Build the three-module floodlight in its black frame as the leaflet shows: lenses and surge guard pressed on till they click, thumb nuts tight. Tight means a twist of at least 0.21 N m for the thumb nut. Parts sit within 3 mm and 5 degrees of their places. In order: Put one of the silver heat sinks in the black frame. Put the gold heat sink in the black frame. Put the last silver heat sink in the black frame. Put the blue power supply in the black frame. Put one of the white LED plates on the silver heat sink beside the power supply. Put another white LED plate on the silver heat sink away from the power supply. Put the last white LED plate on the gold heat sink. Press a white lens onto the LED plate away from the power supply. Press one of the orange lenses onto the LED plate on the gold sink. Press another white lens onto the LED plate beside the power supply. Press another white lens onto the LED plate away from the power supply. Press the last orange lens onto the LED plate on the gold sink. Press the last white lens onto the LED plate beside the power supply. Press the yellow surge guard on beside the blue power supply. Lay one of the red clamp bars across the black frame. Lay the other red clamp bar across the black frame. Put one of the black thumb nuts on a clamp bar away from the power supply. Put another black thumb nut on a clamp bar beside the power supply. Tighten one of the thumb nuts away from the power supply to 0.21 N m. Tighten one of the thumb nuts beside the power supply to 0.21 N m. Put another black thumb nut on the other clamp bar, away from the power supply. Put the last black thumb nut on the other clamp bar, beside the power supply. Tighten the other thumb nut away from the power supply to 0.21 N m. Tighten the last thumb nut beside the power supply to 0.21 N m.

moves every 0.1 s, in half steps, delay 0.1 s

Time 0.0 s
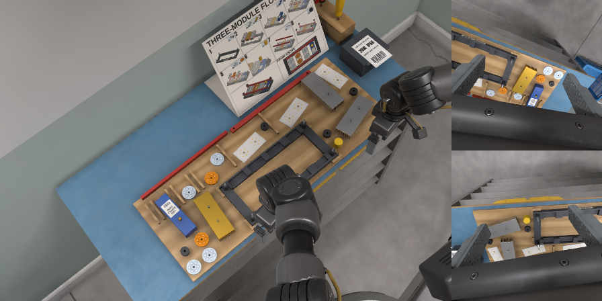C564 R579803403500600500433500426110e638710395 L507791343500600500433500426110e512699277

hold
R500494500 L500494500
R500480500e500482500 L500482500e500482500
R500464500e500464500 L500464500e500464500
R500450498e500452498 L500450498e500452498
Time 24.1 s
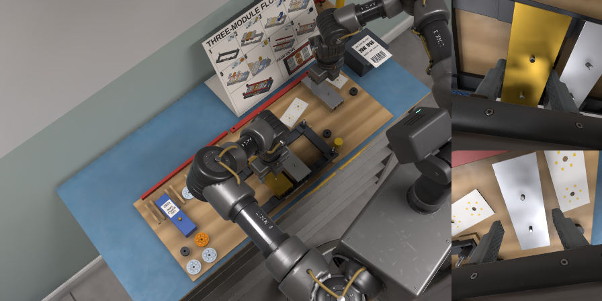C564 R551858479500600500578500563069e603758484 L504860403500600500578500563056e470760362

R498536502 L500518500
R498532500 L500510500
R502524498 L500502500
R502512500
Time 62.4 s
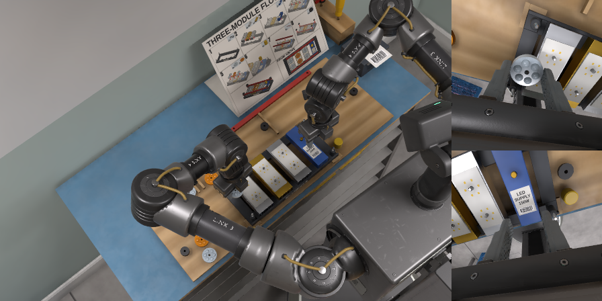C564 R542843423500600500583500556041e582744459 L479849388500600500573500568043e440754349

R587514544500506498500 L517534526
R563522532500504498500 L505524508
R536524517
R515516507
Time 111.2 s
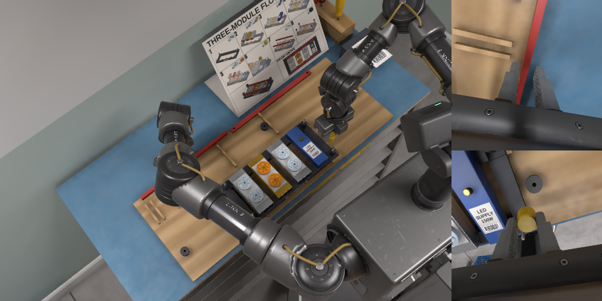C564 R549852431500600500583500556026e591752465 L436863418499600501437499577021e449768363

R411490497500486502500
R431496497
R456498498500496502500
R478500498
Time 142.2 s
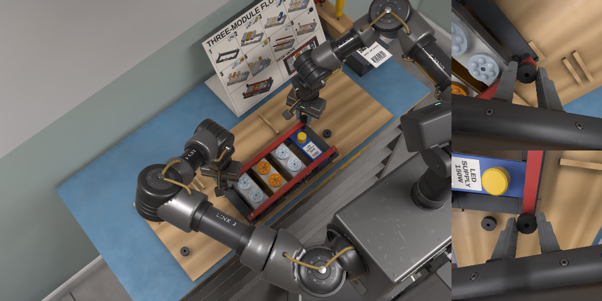C564 R533855447500600500420500560027e582752461 L469855395500600500405500533027e441756350

R500502498500612500500 L500504500500614500500
R500502498500612500500 L502504500500614500500
R502502498500614500500 L502504500500614500500e509484511
R502502498500612500500e507518505 L502504500500614500500
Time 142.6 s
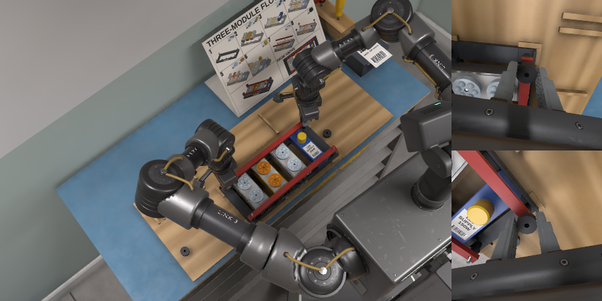C564 R533855447500600500486500599027e584757462 L469856395500600500457500590027e442753352

R502502498500612500500 L502504500500612500500e502500504
R502502498500612500500 L502504500500612500500
R502502498500612500500e502506502 L502504500500614500500
R502502498500612500500 L502504500500616500500e502504504
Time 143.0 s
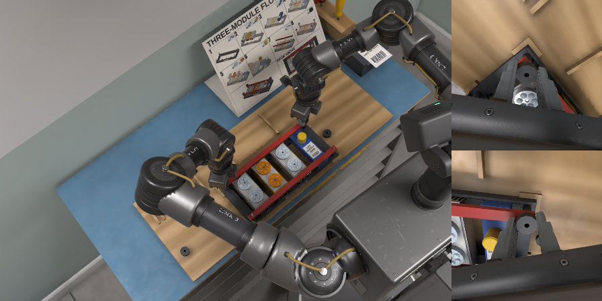C564 R533855447500600500560500580027e586761463 L469856395500600500532500595027e443751352

R502502496500612500500e498496498 L502504500500612500500e496512496
R500502496500614500500 L502504500498612500500
R500502496500612500500e498498500 L500504498498612500500
R500502496498612500500e498498498 L500504500500614500500e498506498
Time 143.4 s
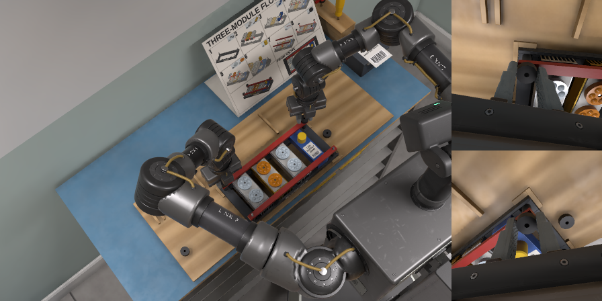C564 R533855447500600501599500514027e586761463 L469856395500600500590500543027e443751352

R500502496498610500500e500496502 L500504500500614500500
R500502496498612500500e502498502 L500504500500614500500
R500502496498614500500 L500504500500614500500e500502500
R500502496498614500500e502504500 L500504500500614500500e498512498
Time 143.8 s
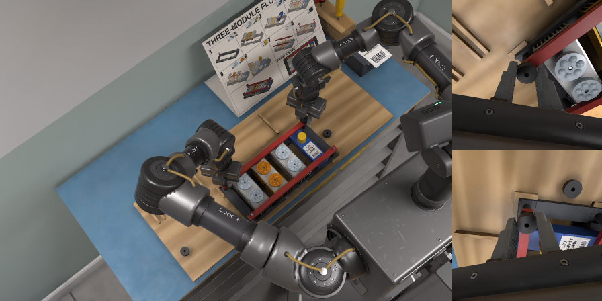C564 R533856447500600501580500441027e585761463 L469856395500600500594500467027e443751353

R500502496500612500500e502500504 L500504500500612500500
R498502496500612500500e500502502 L500504498500614500500
R498502498500612502500e500500500 L500504500500614500500e498508498
R498502498500612502500 L500504500500614500500
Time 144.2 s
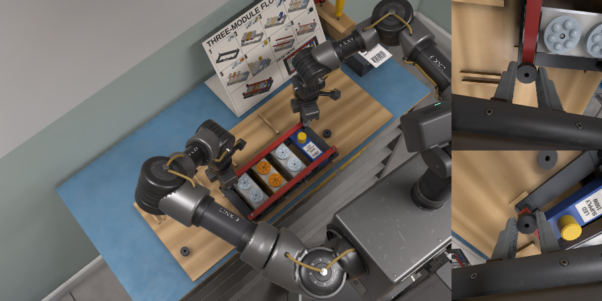C564 R533856447501600500515500401027e585761463 L469856395500600500544500410027e443750353

R498502498500612500500e505514506 L500504500500614500500
R498502498498606500500 L500504500500608500500
R498502498498570500500 L500504500500570500500
hold
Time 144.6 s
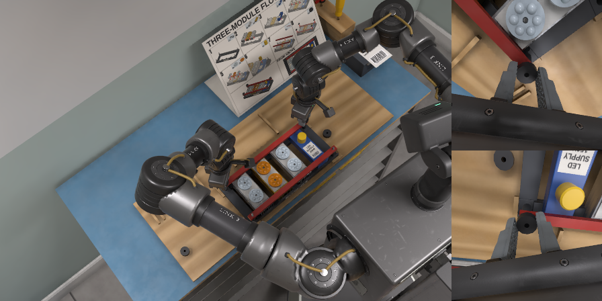C564 R533856447500600500442500419027e586763464 L469856395500600500468500405027e443750353

L500502500500506500500
hold
hold
R498500498500496500510 L500504500500496500510
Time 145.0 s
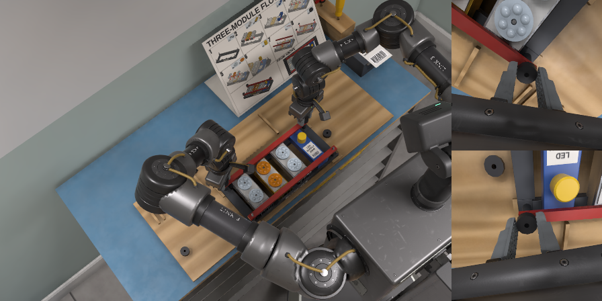C564 R533856447500600500432500427027e586764464 L469856395500600500456500410027e443750353

R498500498500486500508 L500504500500486500508
R498502498500448500500 L500504500500448500500
R500500500500410500500e496478498 L500502500500410500500
R502500500500390500500 L500498500500390500500
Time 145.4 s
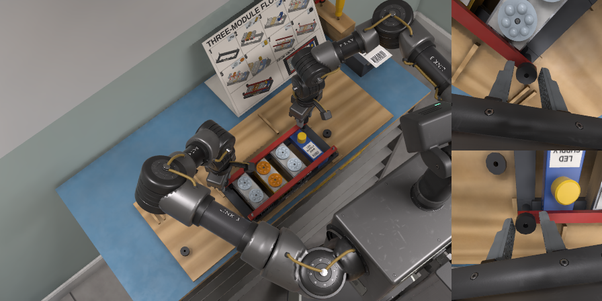C564 R533856447500600500443500418035e586764464 L469856395500600500470500405035e443751353

R502498500500386500500 L500498500500384500500
R502500500500386500500e493474495 L502500500500384500500
R500500502500384500500 L500500500500382500500
R500500502500386500500 L500500500500384500500e495512494
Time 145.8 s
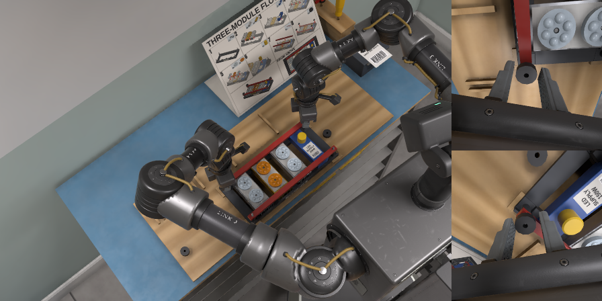C564 R533856447500600500518500402035e585759463 L469856395500600500547500412035e441754351

R500500500500384500500 L500500500500382500500
R500498500500384500500 L500500500500382500500
R500500500500386500500e489472489 L500502498500384500500
R500498500500386500500 L500500500500384502500
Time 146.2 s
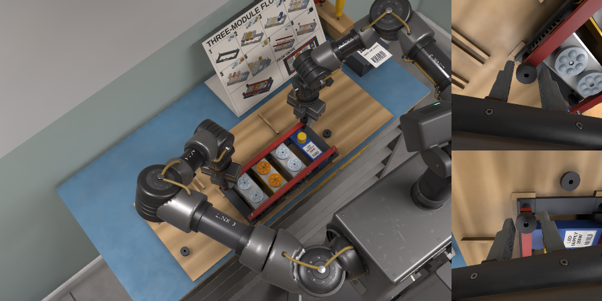C564 R533856447500600500583500445035e583754461 L469856395500600500596500474035e440758350

R500500498500386500500 L500500500500384502500e498510498
R500500500500386500500 L500500500500384500500
R500500500500386500500e495488494 L502500500500384500500
R500498500500386500500 L500500500500384500500
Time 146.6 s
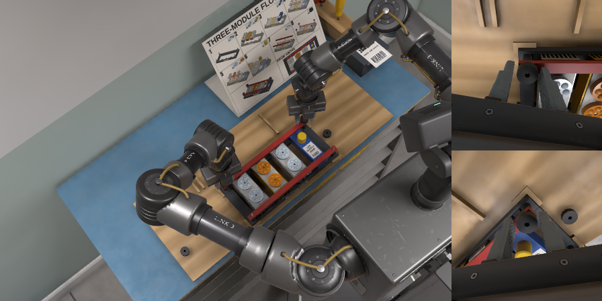C564 R533856447500600500598500522035e581749459 L469856395500600500585500553035e440761349

R500500500500386500500e502500502 L500500500500384500500
R500500500500384500500e504504504 L500500500500384500500e500498502
R500500500500384500500e504506504 L500500500500384500500e503488506
R502500500500386500500 L502498500500384500500
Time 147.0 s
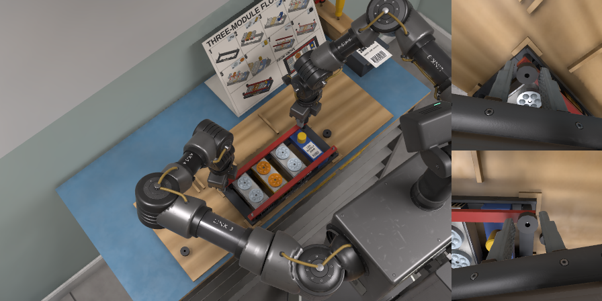C564 R533856447500600500551500586035e580748459 L469856395500600500520500598035e439763349

R502500500500386500500e500498500 L502498500500382500500
R500500498500386500500 L500500498500384500500e500498500
R498500500500384500500e502504504 L498502500500384500500e504490502
R500500500500384500500 L500500500500384500500
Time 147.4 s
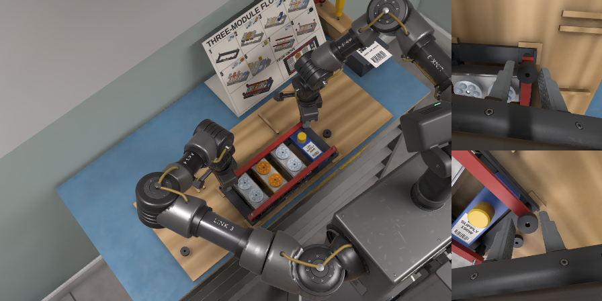C564 R533856447500600500474500597035e580747458 L469856395500600500442500582035e439763349

R502500502500386500500e504504504 L502500500500382500500
R502500500500386500500 L502500500500384500500e500500500
R500498500500384500500e504506504 L500500500500382500500e500490504
R498498500500386500500 L500498500500384500500
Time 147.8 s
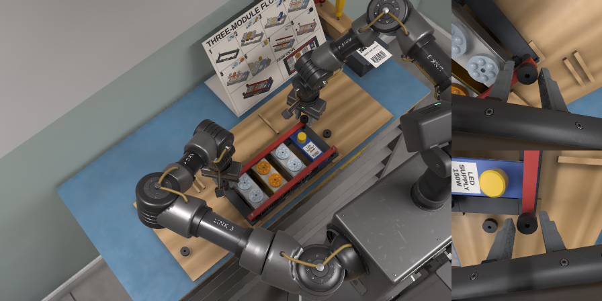C564 R533856447500600500412500548035e580747458 L469856395500600500401500514035e439763349

R500500500500394500465 L500500500500392500465
R500500500500434500500 L500500500500434500500
R500500498500486500500 L500500500500484500500
R500500500500546500500 L502500500500546500500e502490504
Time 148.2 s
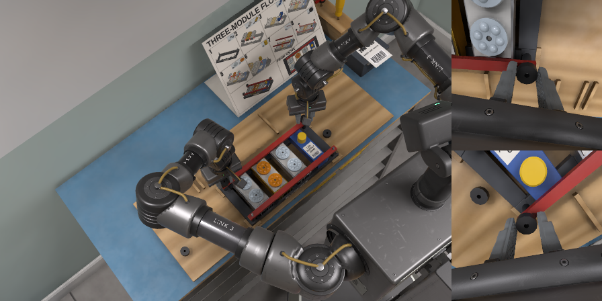C564 R533856447500600500402500482028e579746458 L469856395500600500415500448027e439764348

R500500500500590500500 L502500500500590498500
R500500500500614500500 L502500500500614498500
R500500500500620500500 L500500500500618500500e505482508
R500500500500620500500 L500500498500618500500
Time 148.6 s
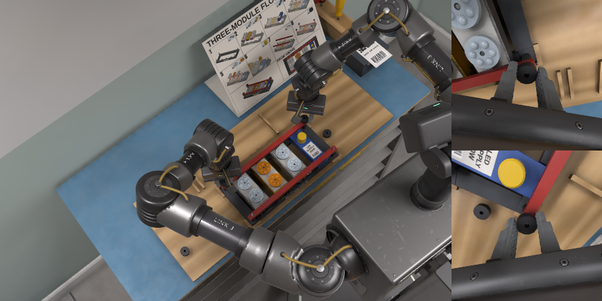C564 R533856447500600500405500531027e581749459 L469856395500600500400500495027e440762349

R500500500500618500500 L500500498500618500500
R500500500500618500500 L500500498500618500500e505482506
R500500498500618500500 L500500498498618500500
R502500498500618500500 L500500500500618500500
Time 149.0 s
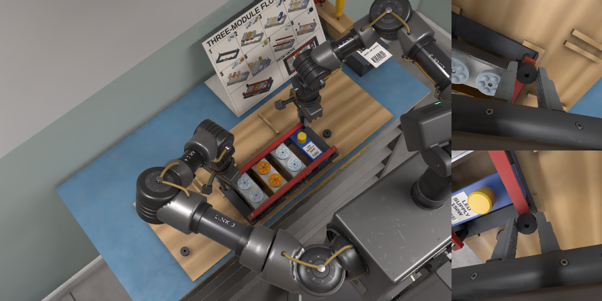C564 R533856447500600500459500591027e583755462 L469856395500600500429500570027e440758350

R502500498500616500500 L500500500500616500500
R502500498500618500500 L500500500500618500500e505484506
R502500498500618500500e507520505 L500500500500618500500
R502500498500618500500e500500500 L500500500500618500500
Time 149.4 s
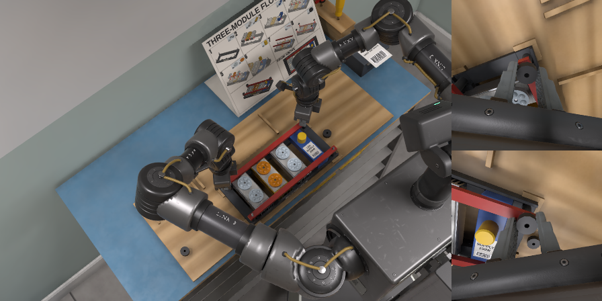C564 R533856447500600500539500592027e585761463 L469856395500600500503500600027e441755351

R502500498500618500500 L500500500500618500500
R500500496500618500500e500498502 L500500500500618500500
R500500496500618500500e500498500 L500500500500618500500e502494504
R500500496500618500500e498498500 L500500500500618500500
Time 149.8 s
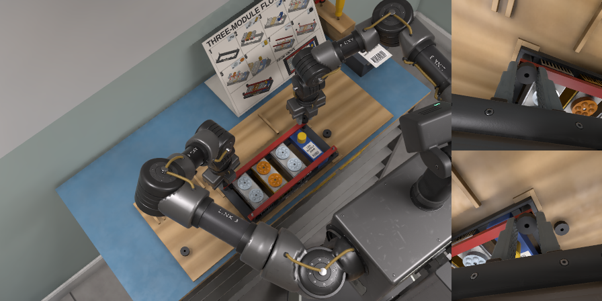C564 R533856447500600500594500533027e586762463 L469856395500600500575500566027e442752352

R500500496500616500500e500498500 L500500500500616500500e502498504
R500500496500616500500 L500500500500616500500e498506498
R500500496500618500500e500498502 L500500500500618500500
R500500496500618502500e502500500 L500500500500618500500e502500504
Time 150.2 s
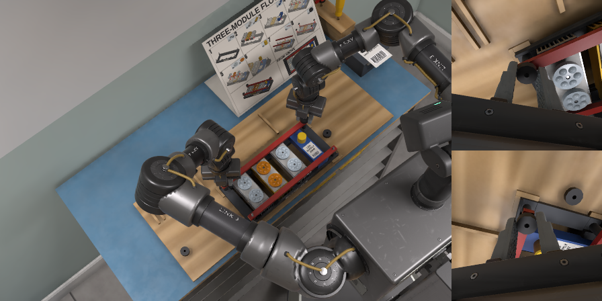C564 R533856447500600501588500453027e585762463 L469856395500600500599500490027e443752353

R500500496500616502500e500494500 L500500500500618500500
R500500496500618500500e500500500 L500500500500618500500e498508498
R498500496500618500500e498502500 L500500500500618500500
R498500498500618500500e500500502 L500500500500618500500
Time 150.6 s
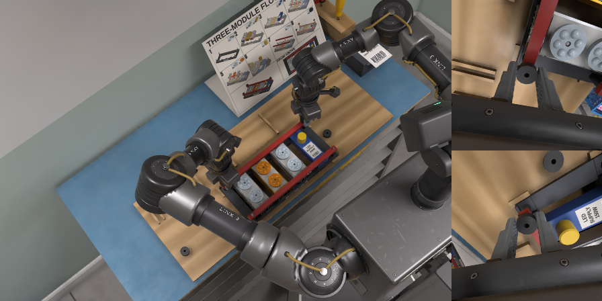C564 R533856447500600500526500403027e585761463 L469856395500600500560500420027e443751353

R498500498500618502500 L502500500500618500500
R498500498500618502500e507516505 L502500500500618500500
R498500498500610502500 L502500500500610500500
R498500498500572500500 L502500500500572500500
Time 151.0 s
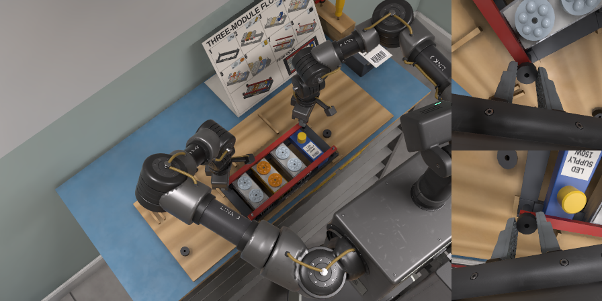C564 R533856447500600500446500416027e586763464 L469856395500600500482500402027e444749354

L502500500500530500500
hold
R498500498500500502500
hold
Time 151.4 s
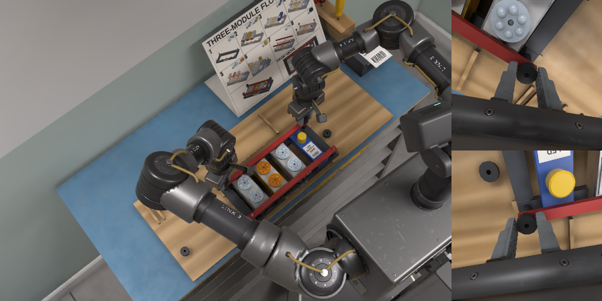C564 R533856447500600500422500437027e586765464 L469856395500600500451500413027e444748354

hold
R498500498500494500510 L502500500500494498510
R498500498500484500508 L500500500500484498508
R498500498500448500500 L500500500500448500500
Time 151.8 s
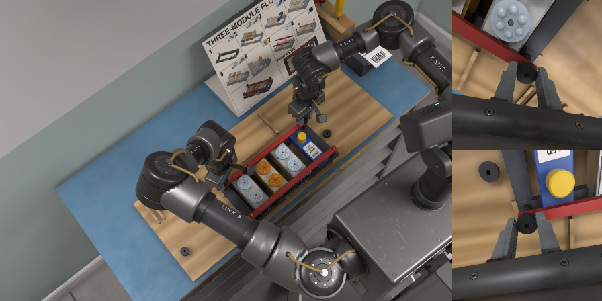C564 R533856447500600500423500437027e586765464 L469856395500600500452500412027e444748354

R500500500500408500500e496476500 L500500498500408500500
R502498500500388500500 L500500498500388500500
R502498500500382500500 L500500500500382500500
R500500500500384500500e493474495 L500500500500384500500
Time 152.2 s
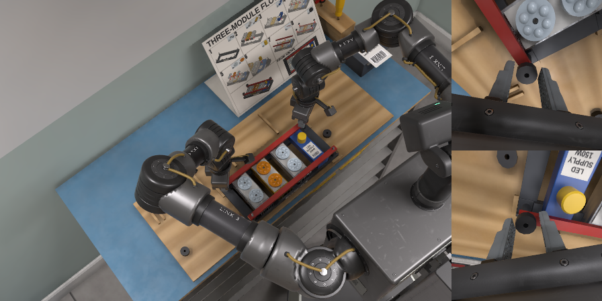C564 R533856447500600500466500406035e585762463 L469856395500600500504500400035e443751353

R500500502500382500500 L500500500500382500500e495512494
R500500500500382500500 L500500500500382502500
R500498500500382500500 L500498500500382502500
R502500500500384500500 L502500498500384500500
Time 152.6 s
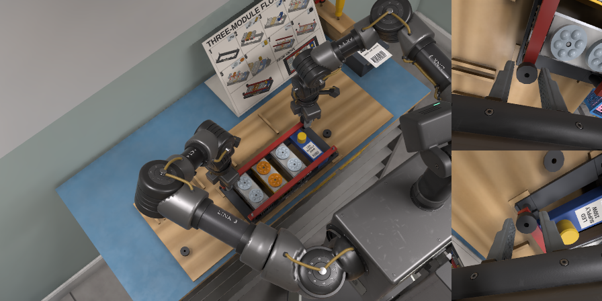C564 R533856447500600500546500411035e584756462 L469856395500600500576500435035e442754352

R500498500500380500500e489470489 L500500500500382500500
R500500500500382500500 L500500500500382500500
R500500500500384500500 L500500500500382500500e495512494
R500500500500384500500 L500500500500382500500
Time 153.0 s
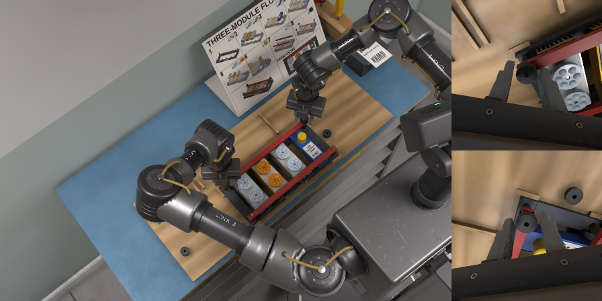C564 R533856447500600500597500474035e582751460 L469856395500600500599500511035e441758350

R500500500500382500500e493486493 L500500502500384500500
R500500500500382500500e500492498 L502500500500384500500
R500500500500382500500e502502502 L502500498500382500500
R500500500500384500500 L500500500500382500500
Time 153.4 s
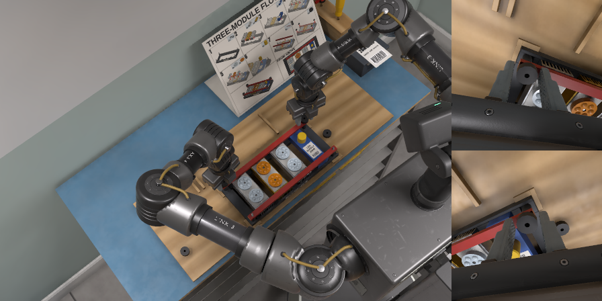C564 R533856447500600500585500553035e580748459 L469856395500600500559500580035e440761349

R502500500500384500500e502502502 L500500500498382500500
R500498498500382500500e504502504 L500500500498384500500e502496504
R500500500500382500500e504504504 L500500500500384500500e503486506
R500500500500382500500 L502498500500384502500
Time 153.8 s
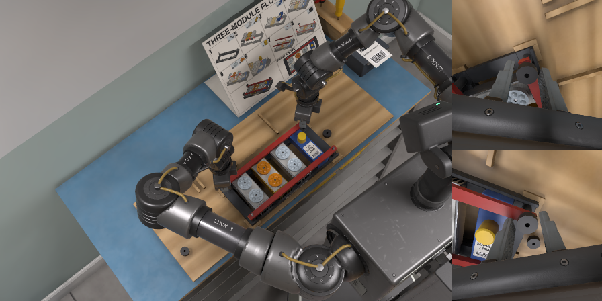C564 R533856447500600500519500598035e581748459 L469856395500600500481501598035e440763349

R502500500500382500500e500500500 L502500498500382500500
R500498498500382500500 L500500500500382500500e500502500
R500500500500384500500e502506504 L498500500500382500500e504492500
R500500500500384500500 L500498502500384500500
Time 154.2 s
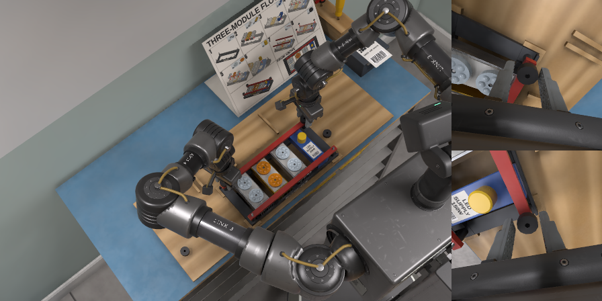C564 R533856447500600500440500580035e580748459 L469856395500600500415500553035e439763349

R502500502500384500500e504504504 L502500500500384500500
R500498500500382500500 L502500500500382500500
R500500500500390500465 L500500498500390500465e498510496
R500500498500430500500 L500500498500432500500
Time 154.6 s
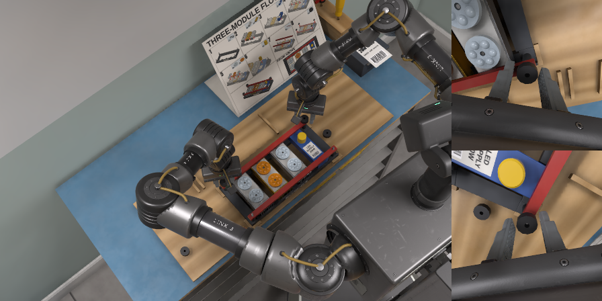C564 R533856447500600500401500511035e580748459 L469856395500600500403500474035e439764348

R500500500500484500500 L500500500500484500500
R500500500500546500500 L500500500500546500500
R500500500500592500500 L500500500500590500500
R500500500500614500500 L500500500500612500500e500482504
